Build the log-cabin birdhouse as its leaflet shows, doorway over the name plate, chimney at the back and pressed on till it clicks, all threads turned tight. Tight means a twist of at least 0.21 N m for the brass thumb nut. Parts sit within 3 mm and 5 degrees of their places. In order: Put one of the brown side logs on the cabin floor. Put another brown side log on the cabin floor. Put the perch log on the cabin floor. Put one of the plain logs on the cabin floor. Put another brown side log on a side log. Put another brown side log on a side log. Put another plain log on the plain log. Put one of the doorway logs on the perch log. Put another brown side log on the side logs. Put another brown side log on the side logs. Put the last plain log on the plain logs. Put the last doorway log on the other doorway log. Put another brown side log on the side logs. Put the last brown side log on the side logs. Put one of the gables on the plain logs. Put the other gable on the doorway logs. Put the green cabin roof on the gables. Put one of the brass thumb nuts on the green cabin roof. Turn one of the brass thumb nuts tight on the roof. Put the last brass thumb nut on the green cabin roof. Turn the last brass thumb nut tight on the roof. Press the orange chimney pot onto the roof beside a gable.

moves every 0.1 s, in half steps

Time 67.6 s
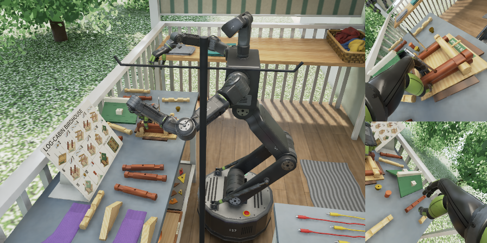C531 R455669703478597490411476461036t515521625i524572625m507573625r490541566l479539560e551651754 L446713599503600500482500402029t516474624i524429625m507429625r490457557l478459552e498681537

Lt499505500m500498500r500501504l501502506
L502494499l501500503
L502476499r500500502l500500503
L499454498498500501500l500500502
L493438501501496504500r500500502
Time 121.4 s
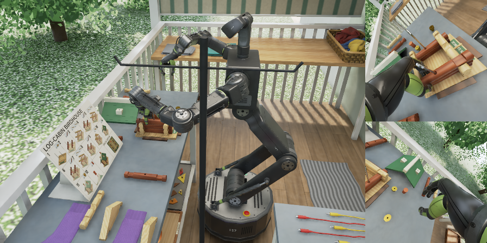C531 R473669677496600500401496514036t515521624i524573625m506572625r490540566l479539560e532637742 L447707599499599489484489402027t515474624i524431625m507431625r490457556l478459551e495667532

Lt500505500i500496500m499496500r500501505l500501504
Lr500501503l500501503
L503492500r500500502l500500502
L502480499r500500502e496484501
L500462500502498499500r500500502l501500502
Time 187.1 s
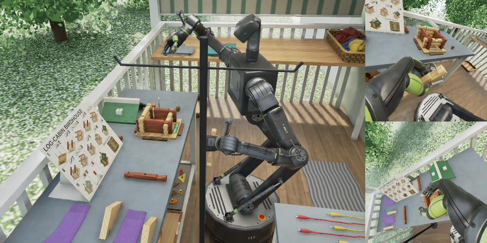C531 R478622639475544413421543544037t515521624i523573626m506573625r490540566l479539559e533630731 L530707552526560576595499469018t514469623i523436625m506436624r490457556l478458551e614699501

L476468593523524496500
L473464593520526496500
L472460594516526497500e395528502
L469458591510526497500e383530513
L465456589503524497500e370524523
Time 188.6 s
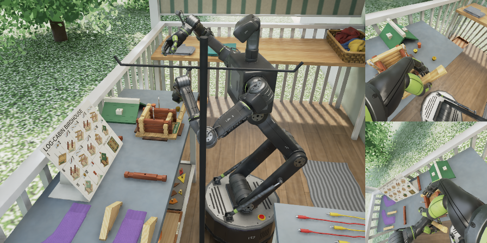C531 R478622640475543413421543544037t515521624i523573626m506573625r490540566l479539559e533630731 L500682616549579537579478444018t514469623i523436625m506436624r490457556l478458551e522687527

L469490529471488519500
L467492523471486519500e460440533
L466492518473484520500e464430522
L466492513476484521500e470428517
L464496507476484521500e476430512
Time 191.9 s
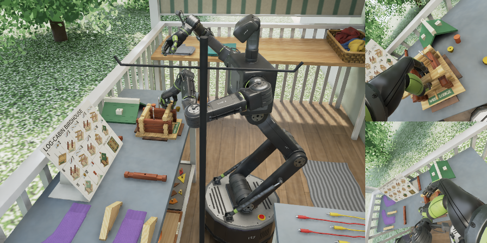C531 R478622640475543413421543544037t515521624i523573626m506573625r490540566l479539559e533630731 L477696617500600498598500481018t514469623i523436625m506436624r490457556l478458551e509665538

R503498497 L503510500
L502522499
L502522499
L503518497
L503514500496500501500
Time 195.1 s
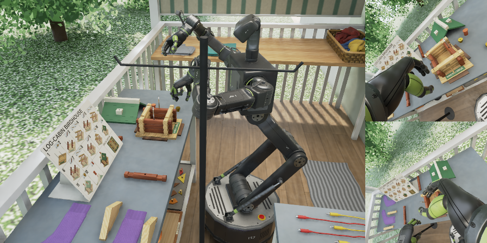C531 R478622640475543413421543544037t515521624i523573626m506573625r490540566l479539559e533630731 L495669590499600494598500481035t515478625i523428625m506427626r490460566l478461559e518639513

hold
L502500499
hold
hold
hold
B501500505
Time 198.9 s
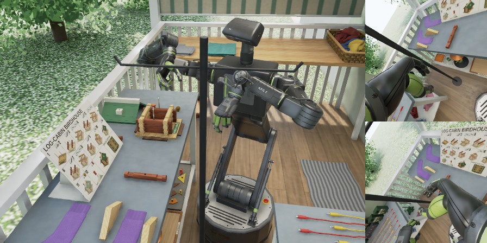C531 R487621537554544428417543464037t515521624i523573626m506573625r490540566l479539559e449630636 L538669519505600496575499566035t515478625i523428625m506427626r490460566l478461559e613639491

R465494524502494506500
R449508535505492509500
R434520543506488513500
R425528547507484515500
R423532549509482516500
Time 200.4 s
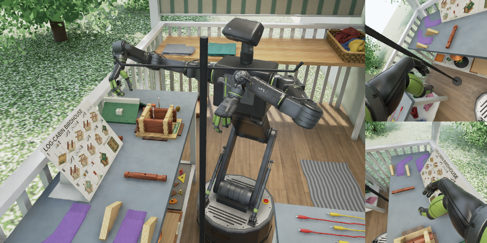C531 R426648575544585471433510426036t515521624i523573626m506573625r490540566l479539559e455645662 L538669519505600496575499566035t515478625i523428625m506427626r490460566l478461559e613639491

R432532547505476527500
R429534546503476529500
R429536546503476529500
R431538548503476529500
R431542548503476529500
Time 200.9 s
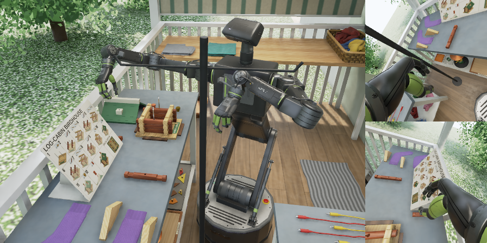C531 R405660588527595482451497413036t515521624i523573626m506573625r490540566l479539559e455646662 L538669520505600496575499566035t515478625i523428625m506427626r490460566l478461559e613639491

R435552547500478528500
R443564540499478527500
R454576536501478526500
R468588527501480526500
R483594517498482523500
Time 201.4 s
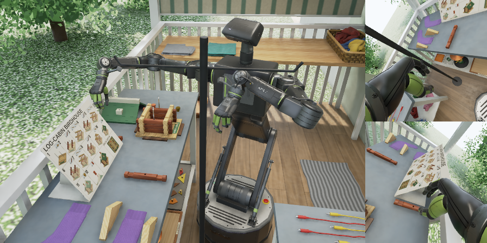C531 R390681597507599485472488405036t515521624i523573626m506573625r490540566l479539559e456647663 L538669519505600496575499566035t515478625i523428625m506427626r490460566l478461559e613639491

R494598508498484520500
R492598496499486517500
R484594487499488514500
R471578475499494508500
R462558467501498504500e469514432
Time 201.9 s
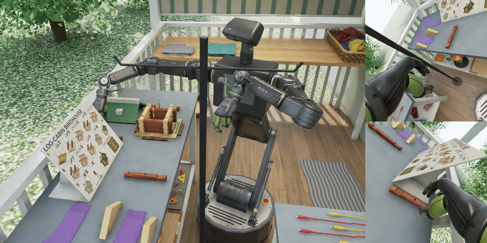C531 R384706593498599484484484403036t515521624i523573626m506573625r490540566l479539559e454650659 L538669520505600496575499566035t515478625i523428625m506427626r490460566l478461559e613639491

R460534465e471510425
R467512470e475508430
R483500483
hold
hold
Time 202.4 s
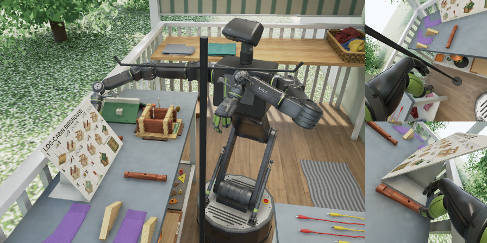C531 R378710587497599484484484403036t515521624i523573626m506573625r490540566l479539559e449651645 L538669520505600496575499566035t515478625i523428625m506427626r490460566l478461559e613639491

hold
hold
hold
R506496500
R508494501
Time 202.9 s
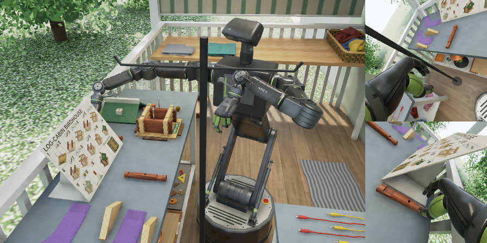C531 R378710587497599484484484403036t515521624i523573626m506573625r490540566l479539559e449651646 L538669519505600496575499566035t515478625i523428625m506427626r490460566l478461559e613639491

hold
R506496500
hold
hold
R497514503
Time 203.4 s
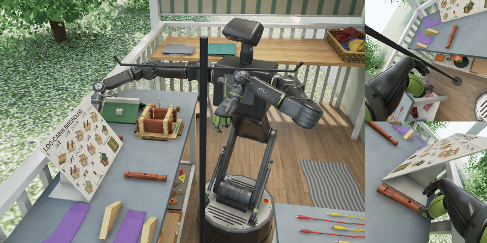C531 R379710587497599484484484403036t515521624i523573626m506573625r490540566l479539559e449651647 L538669519505600496575499566035t515478625i523428625m506427626r490460566l478461559e613639491

R495530504500498503500
R497540503
R500540503e496530480
R503532500e500530484
R504522502e500522487
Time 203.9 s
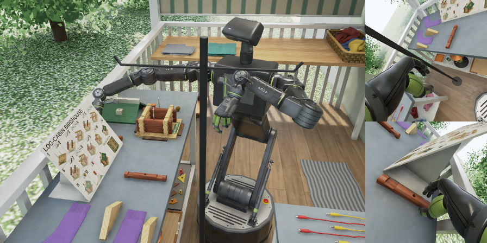C531 R378721588497599484485484403036t515521624i523573626m506573625r490540566l479539559e449657642 L538669519505600496575499566035t515478625i523428625m506427626r490460566l478461559e613639491

R503510500e495512488
hold
hold
hold
hold
hold
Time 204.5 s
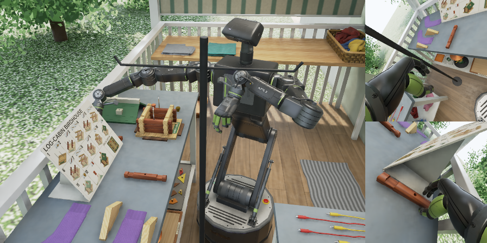C531 R378722587497599484485484402036t515521624i523573626m506573625r490540566l479539559e448658641 L538669520505600496575499566035t515478625i523428625m506427626r490460566l478461559e613639491

Rt500511500i500489500m500489501
Rt500511498i500495499m500496499r500500499l500500499
Rt500504500i500496500m500497500r500499500l501500500
Rt499500500i500497500m500499500
Rt501515496i499490498m500489497r500500499l500500499
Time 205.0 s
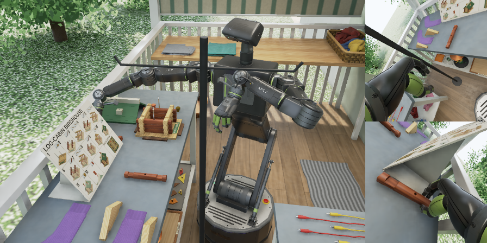C531 R378722587497599484485484402022t515528624i524565626m506566625r490540566l479539559e448658641 L538669520505600496575499566035t515478625i523428625m506427626r490460566l478461559e613639491

Rt504532487i498482494m499482493r500500497l500500497
Rt505541479i497479491m499480490
Rt505540480i497480492m499481491r500500497l501500497
Ri497479492m499480491r500500497
Rt505538481i497480492m499481491l501501498
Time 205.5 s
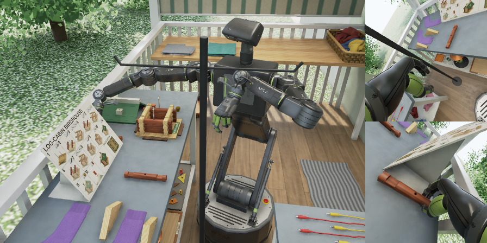C531 R378722587497599484485484402017t515531624i524563625m505564625r490540561l479539555e448658641 L538669520505600496575499566035t515478625i523428625m506427626r490460566l478461559e613639491

R504488502t504535484i497481493m500482492r500500497l500500498 L506500495
R504474502t504531487i498483494m501485494l500500498 L511502483
R508460509t503528489i499485495m501486495r500501497l500500498 L520506468
R515452524500498500500t502525490i499486495m500488495l500501498 L528510450
R520444546t502523492i498487496m500488495 L537514435
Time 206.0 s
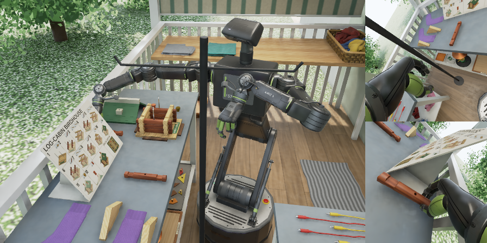C531 R379714591497599484486484402018t515530624i524563625m506564625r490540558l479540552e449655647 L542671511505600496575499566035t515478625i523428625m506427626r490460566l478461559e621642491

R526438562500498500500t502521493i498489497m499489496r499501499l500501499 L542518423
R525424558500492500500m499490496l500501499 L546520415
R516406534500484497500t502520493i499490497r500501499 L549522412
R509394511500478497500r500501499 L548522410
R506390498502474499500t502522492i499489496m500490496r500502499 L546522406
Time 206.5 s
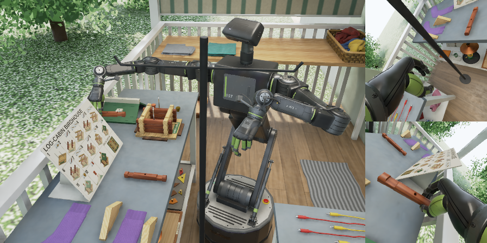C531 R383690602499599484498484401018t515530624i523563625m506564625r490542556l478542551e452649656 L554677487505600496575499566035t515478625i523428625m506427626r490460566l478461559e642649494

R512394487504472499500t502525491i499488496m500489495 L546522409e554508517
R525398474504470499500i498487496m500488495 L548522410
R543410461504468499500t502526490 L549520412
R560426444502466499500e495474475 L549520412
R573448431502464499500e497482487 L549522412
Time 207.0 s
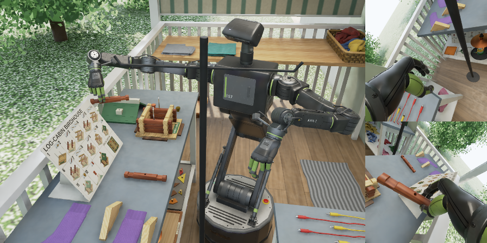C531 R395665590503599488530487406018t515530624i523563626m507563625r490543556l478542551e449642644 L568684459504600496575499566035t515478625i523428625m506427626r490460566l478461559e655652499

R576470426503464500500e499492490 L547520413
R579484423503466500500t502525491i499488496 L546522412
R582488423502468499500 L548520410
R582488423502468499500t502524492m499489496 L548522410
R582488423502470499500 L548522410
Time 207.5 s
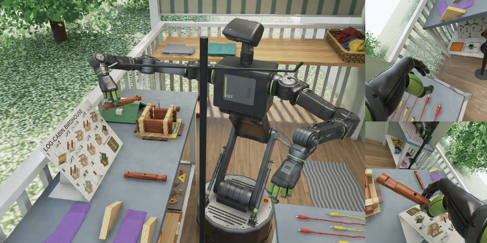C531 R415663571505600492556490417018t515530624i524563625m506564625r490543556l478542551e448643641 L579690436504600497575499566035t515478625i523428625m506427626r490460566l478461559e655654499

R579488426502474499500t502522492i498489496m499490496 L544520416
R572490434500480500500 L541518424
R563490444500484500500t502521493i498490497 L535514436
R549492459500488500500t502522493 L527510451
R531494474t502523491i498489496m500489495e500494487 L517504470
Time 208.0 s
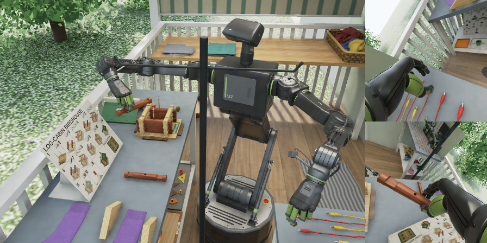C531 R431661556505600494568492427018t515530624i523563626m506564625r490543556l478542551e447643633 L588695418504600497575499566035t515478625i523428625m506427626r490460566l478461559e648656496

L508500488
R503496500
Rt502526490i499487496m499488495
Rt503529488i499486495m499487494
Rt503530488m499486494
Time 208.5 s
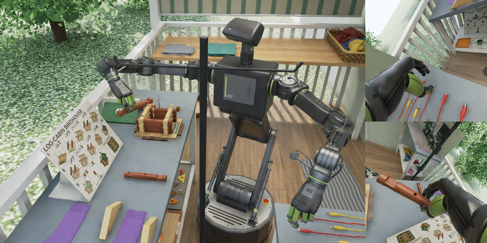C531 R432661555506600494568491427018t515530624i524563625m506563625r490543556l478542551e447642633 L588695417504600496575499566035t515478625i523428625m506427626r490460566l478461559e648656496

hold
R501498504t503529488
Rt503528489m499487494
R500498503
Rt503526490i497488496m500488495
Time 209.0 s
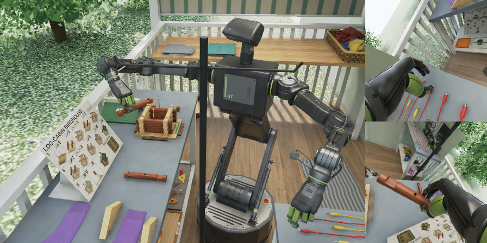C531 R432661555506600494568491427018t515530624i524563625m506563625r490543556l478542551e447642633 L588695417504600496575500566035t515478625i523428625m506427626r490460566l478461559e648656496

hold
hold
B501502495
B504506485
B507511475
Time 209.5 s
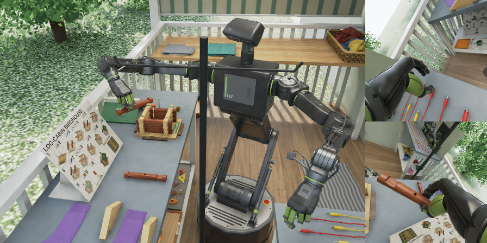C531 R431661560506600493565491424018t515530624i523563625m507563625r490543556l478542551e449642635 L581694415504600496577500563035t515478625i523428625m506427626r490460566l478461559e644656490

B509515465
B512519456
B514522448
B516525440
B518528434
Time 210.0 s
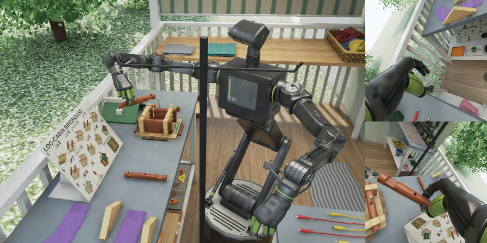C531 R430661575504600492550491414018t515530624i523563625m507563625r490543556l478542551e460642645 L552695405503600495588500548035t515478625i523428625m506427626r490460566l478461559e630656472

B520530429
B521531425
B522532423
B523533421
B522532422
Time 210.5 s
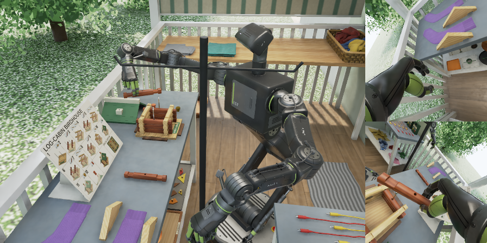C531 R435661599502600492523491403018t515530624i523563625m507563625r490543556l478542551e483642657 L503695401502600495598499521035t515478625i523428625m506427626r490460566l478461559e597656443

B522531423
B521530426
B519529431
B517527436
B515523444
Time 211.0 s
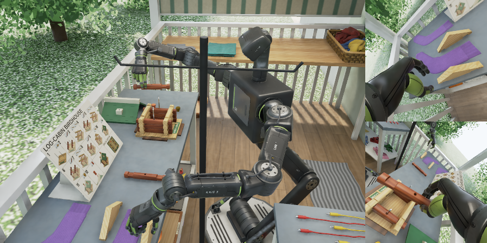C531 R445661619500600492497491400018t515530624i523563625m507563625r490543556l478542551e508642663 L458695411500600494600499494035t515478625i523428625m506427626r490460566l478461559e559656426

B513520452
B511517460
B508513469
B505509480
B503504490
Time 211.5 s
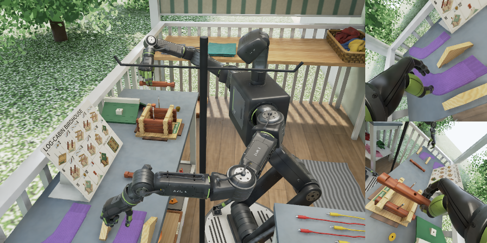C531 R451661627499600492485491402018t515530624i523563625m507563625r490543556l478542551e521642663 L439695419500600494598499482035t515478625i523428625m506427626r490460566l478461559e538656421

hold
hold
hold
hold
hold
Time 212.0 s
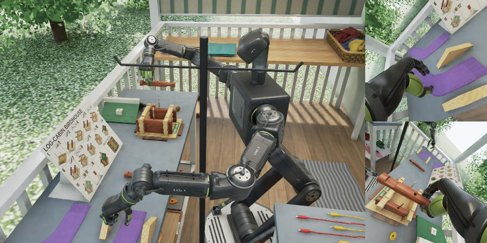C531 R451661628498600491485491402018t515530624i523563625m507563625r490543556l478542551e522642663 L439695420499600494598499482035t515478625i523428625m506427626r490460566l478461559e537656421

R503508500
R503522503
R502538506500502500500
R504548507
R504548507
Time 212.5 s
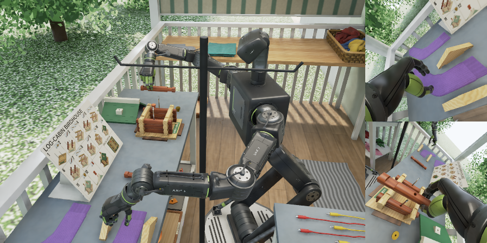C531 R451670629499600492484491402018t515530624i523563625m507563625r490543556l478542551e524645665 L439695420499600494598499482035t515478625i523428625m506427626r490460566l478461559e537656421

R504540505
R503522500
R503504500
hold
hold
R500502497500502497500
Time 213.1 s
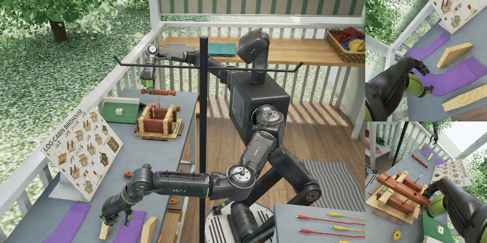C531 R451675629499600491484491402018t515530624i523563625m507563625r490543556l478542551e525646666 L439695419499600494598500482035t515478625i523428625m506427626r490460566l478461559e537656421

R499506493499502496500
R499514493499502496500t502526490i499489496
R500520497
R503520500
R503516500
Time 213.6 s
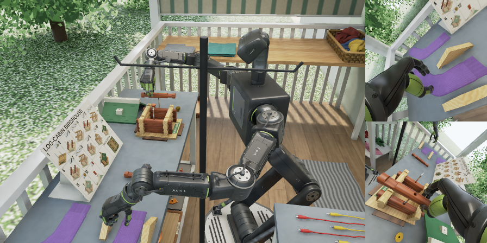C531 R451680629501600491482491402018t515530624i524563625m507563625r490543556l478542551e524648665 L439695419499600494598499482035t515478625i523428625m506427626r490460566l478461559e537656421

R503508500
hold
hold
R505512496500500503500
R506530498500498506500
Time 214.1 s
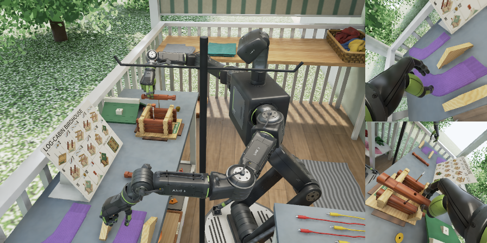C531 R451683628500600491483491402018t515530624i524563625m507563625r490543556l478542551e525649666 L439695419499600494598500482035t515478625i523428625m506427626r490460566l478461559e537656421

R506542500501498504500
R504546499
R503544497
R503540500
R503530500
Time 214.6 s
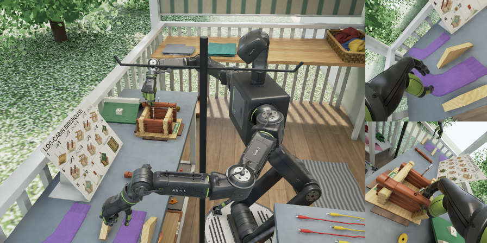C531 R451696628499600491483491402018t515530624i524563625m507563625r490543556l478542551e527652667 L439695419499600494598499482035t515478625i523428625m506427626r490460566l478461559e537656421

R503520500e500498500
R503512500500500497500
R500506500499500496500
R502506499499500496500t503527489i499488496m498488495
hold
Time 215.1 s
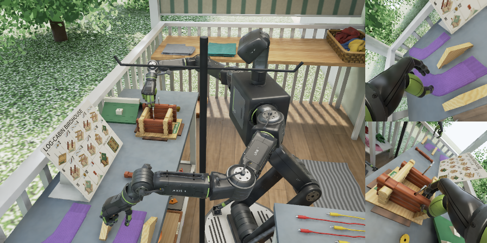C531 R451697628501600490483491402018t515530624i524563625m506563625r490543556l478542551e526652666 L439695419499600494598500482035t515478625i523428625m506427626r490460566l478461559e537656421

hold
Rt503528489m500487495
hold
R503498500t504529489i498487496
R503490500
R502484499499500496500
R502480499498500494500t503527490i497488496
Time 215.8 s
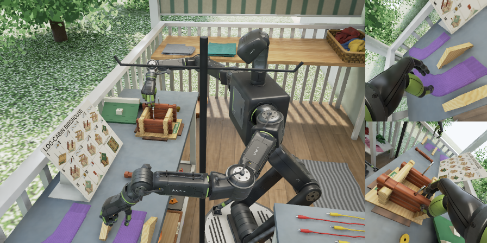C531 R451696628502600490483491402018t515530624i525563625m506564625r490543556l478542551e525651666 L439695420500600494598499482035t515478625i523428625m506427626r490460566l478461559e537656421

R502486499499500496500t503525490
Rt503524491i498489496m499488495
Rt502523491m499489495
Rt502523492
Rt503524491
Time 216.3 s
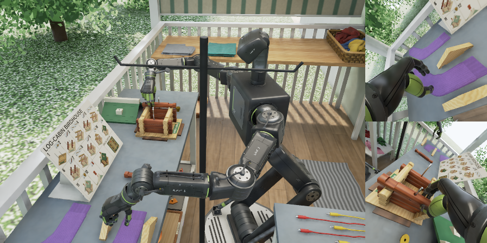C531 R451695628504599490483491402018t515530624i524563625m506564625r490543556l478542551e524651665 L439695419499600494598500482035t515478625i523428625m506427626r490460566l478461559e537656421

R503500497502498499500t503526490i498488496m500488495
R503500497503496497500
R503500497
Rt503527490m499487495
R504506499
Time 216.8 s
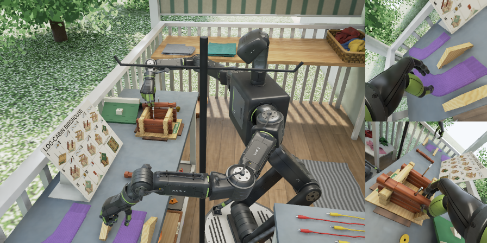C531 R451695628506599491484492402018t515530624i524563625m506564625r490543556l478542551e523651665 L439695419499600494598499482035t515478625i523428625m506427626r490460566l478461559e537656421

R504510499
R503510500
R502508499
R502508499500498497500
R502510499499498496500
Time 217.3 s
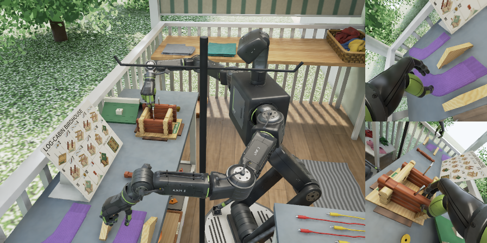C531 R451697628506599491485492401018t515530624i524563625m505563625r490543556l478542551e523652664 L439695419499600494598500482035t515478625i523428625m506427626r490460566l478461559e537656421

R502510499499500496500
hold
hold
R503500500
R503490500
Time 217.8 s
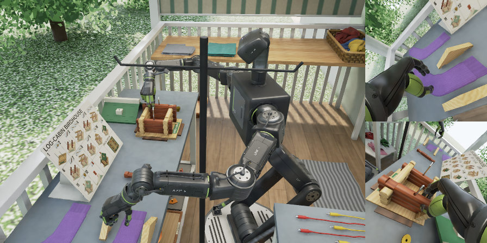C531 R451697628508599491485492401018t515530624i524563625m505563625r490543556l478542551e522652664 L439695419499600494598499482035t515478625i523428625m506427626r490460566l478461559e537656421

R502486499499500496500
R502482499498500494500
R502486499
hold
hold
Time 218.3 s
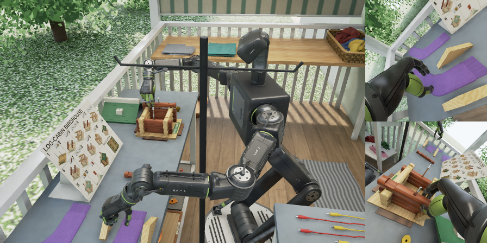C531 R451695628511599490484492402018t515530624i524563625m505564625r490543556l478542551e521652663 L439695419499600494598500482035t515478625i523428625m506427626r490460566l478461559e537656421

hold
R503498497
R503500497501500502500
hold
R503500497t504526490m501488495
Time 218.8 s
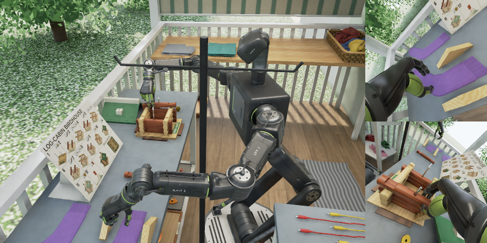C531 R451695628510599491484492402018t514530624i524563625m505564625r490543556l478542551e521652663 L439695419499600494598500482035t515478625i523428625m506427626r490460566l478461559e537656421

R503506497
R503510500
R503510500
R503510497
R503510497500500497500
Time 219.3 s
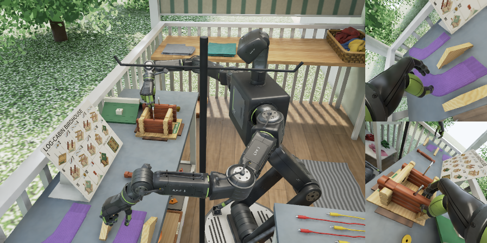C531 R451697628510599491484492402018t515530624i524563625m507563625r490543556l478542551e521652663 L439695420499600494598499482035t515478625i523428625m506427626r490460566l478461559e537656421

R502510499499500496500
hold
hold
R502500499
R502490499
